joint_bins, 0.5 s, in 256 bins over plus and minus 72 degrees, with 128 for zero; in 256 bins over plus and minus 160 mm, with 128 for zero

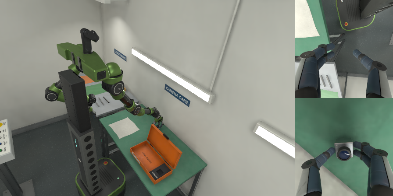R joints -5 28 34 -44 -38 -109, 634 -216 838, 1 -1 -100, -81 58 -1, 44, tips 0 -31 145, 12 31 146, -12 30 146. L joints -19 -55 131 0 -106 0, 84 220 970, 16 -6 -99, -93 32 -17, 46, tips 0 32 145, 12 -31 147, -12 -31 147. Torso joints 824. Base. Camera -522 -1159 2225, 59 58 -56, 73 -68 7

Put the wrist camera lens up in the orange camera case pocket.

128 128 128 128 128 128 48 128 149 120 128 112 123 128 112 124 128 128 128 128 128 128 92 128 128 128 128 128 128 128 128 128 128 128 128 128
